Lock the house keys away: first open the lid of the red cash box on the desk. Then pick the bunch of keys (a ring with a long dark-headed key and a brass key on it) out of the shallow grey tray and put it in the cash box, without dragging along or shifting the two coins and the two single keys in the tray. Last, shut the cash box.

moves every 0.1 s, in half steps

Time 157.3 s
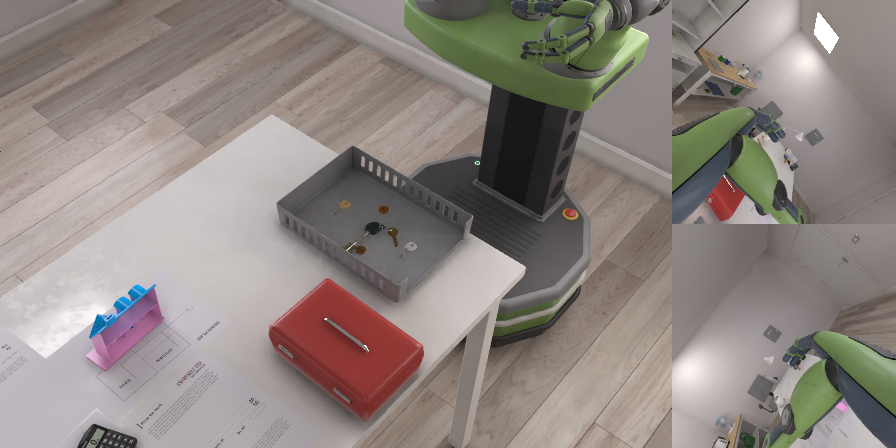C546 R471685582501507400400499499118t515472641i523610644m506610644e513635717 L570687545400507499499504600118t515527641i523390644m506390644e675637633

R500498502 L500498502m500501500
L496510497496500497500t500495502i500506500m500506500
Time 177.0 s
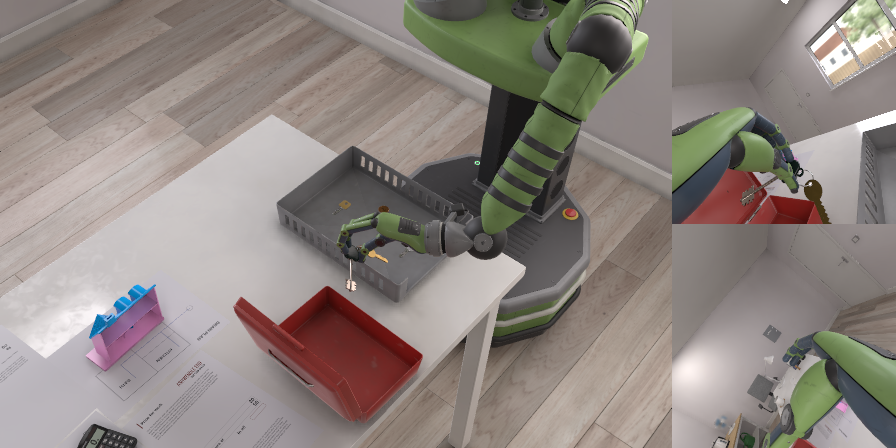C546 R471685582501507400400499499118t515472641i523610644m506610644e513635717 L503791513435575511574566491024t515478647i523440644m506437644e603698547

L478498386497448494500
L476500388499450492500
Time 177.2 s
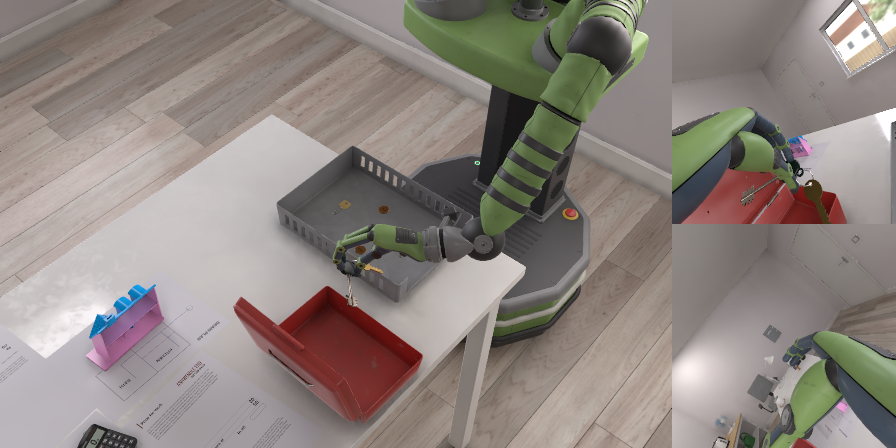C546 R471685582501507400400499499118t515472641i523610644m506610644e513635717 L500790501435576500576565503024t515478647i523440644m506437644e603699547

L476506392499450490500
L473520401500454486500
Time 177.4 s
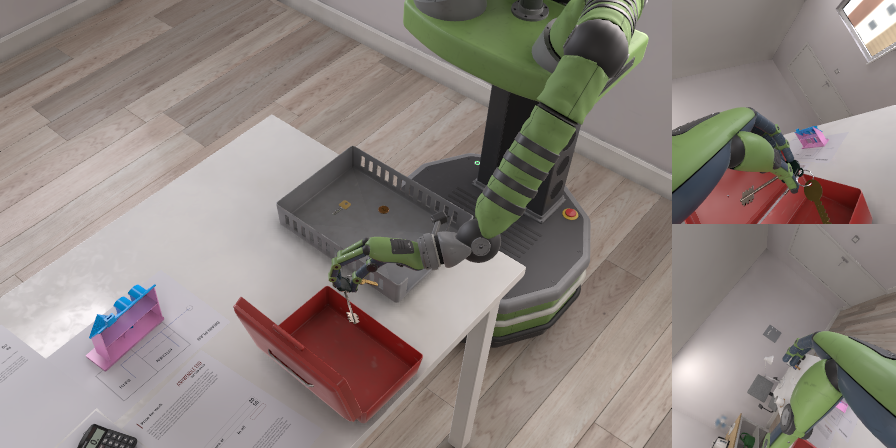C546 R471685582501507400400499499118t515472641i523610644m506610644e513635717 L499791492437578492577563513024t515478647i523440644m506437644e602700547

L473540411503456479500
L475568433508466471500
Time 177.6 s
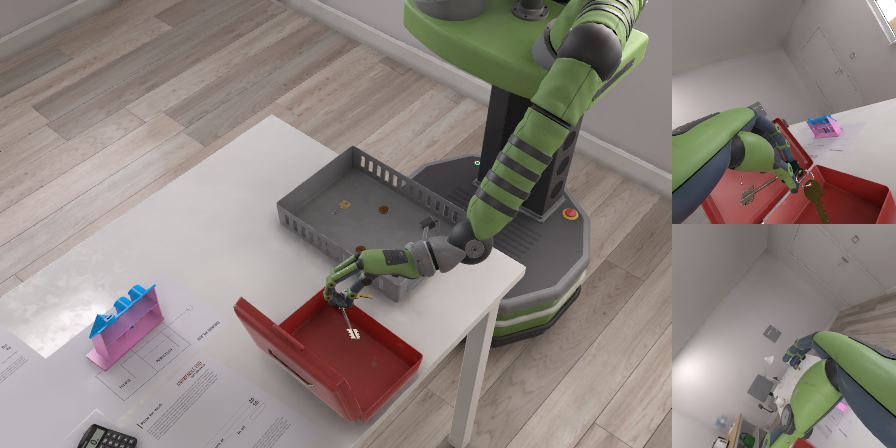C546 R471685582501507400400499499118t515472641i523610644m506610644e513635717 L497792486441579486577561520024t515478647i523440644m506437644e599702547

L476590453511474462500
L478604472513482458500
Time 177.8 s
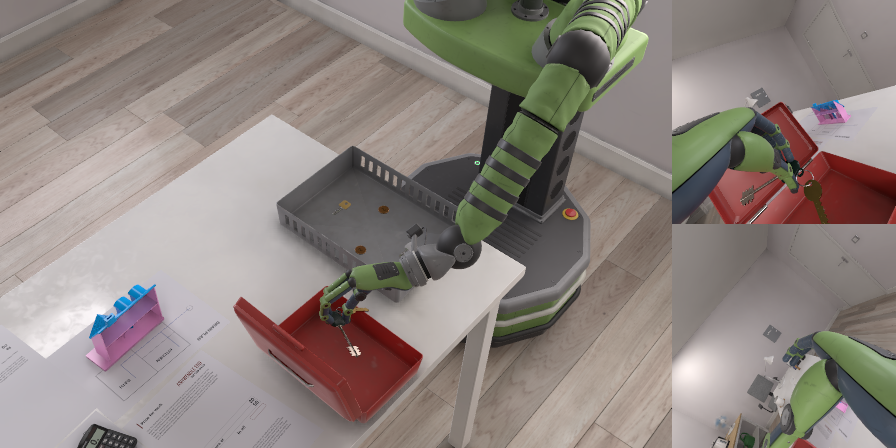C546 R471685582501507400400499499118t515472641i523610644m506610644e513635717 L495798481448584484579554528024t515478647i523440644m506437644e595707548

L482608482515486458500
L485596490513490462500
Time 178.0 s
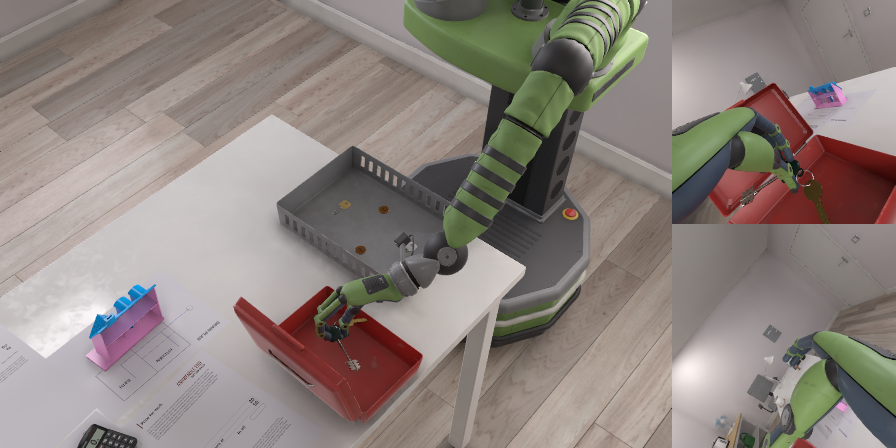C546 R471685582501507400400499499118t515472641i523610644m506610644e513635717 L494809478461591486584541535024t515478647i523440644m506437644e589712550

L487582492512492466500
L489566495509496473500
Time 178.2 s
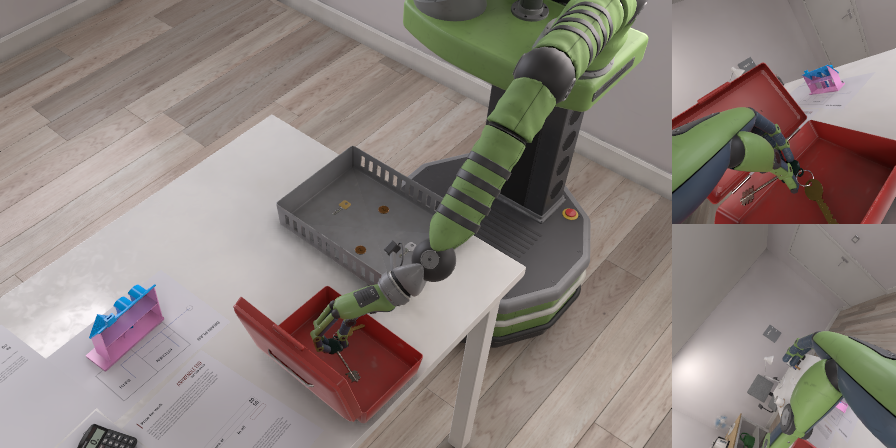C546 R471685582501507400400499499118t515472641i523610644m506610644e513635717 L494816478470595488587532538024t515478647i523440644m506437644e583718552

L492552499507498477500
L494534501
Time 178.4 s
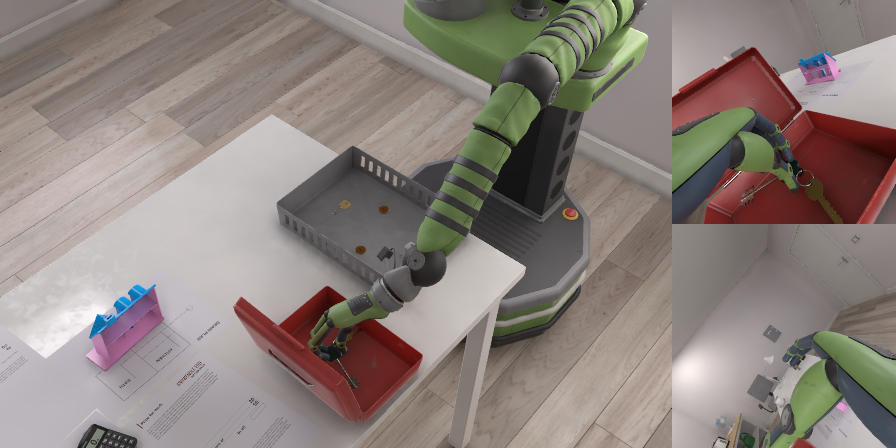C546 R471685582501507400400499499118t515472641i523610644m506610644e513635717 L493821477477597490588525539024t515478647i523440644m506437644e578723555

L496518502503500492500
hold
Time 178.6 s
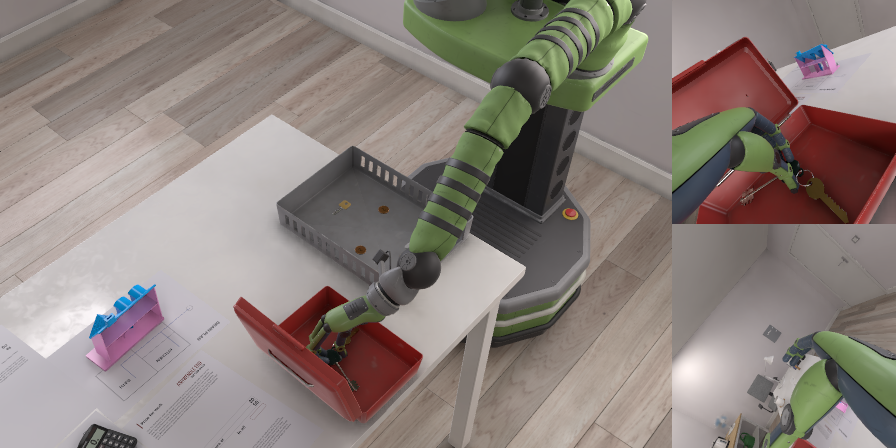C546 R471685582501507400400499499118t515472641i523610644m506610644e513635717 L493823477480598491589522539024t515478647i523440644m506437644e576726556

hold
hold
